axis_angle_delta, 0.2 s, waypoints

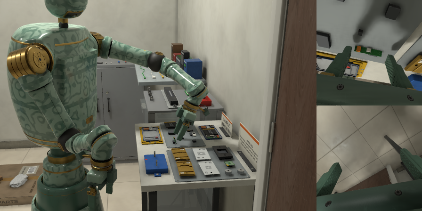R 373 -367 -9, -7 0 -100, 0 100 0, 110. L 509 120 33, -35 -16 -92, 41 -91 0, 64. Base. Camera 808 -1204 604, -27 91 -31, 96 28 -1

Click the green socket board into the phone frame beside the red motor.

right position: 0.0 0.0 0.0
left position: -0.4 -0.1 -0.8
base: 0.0 0.0 0.0
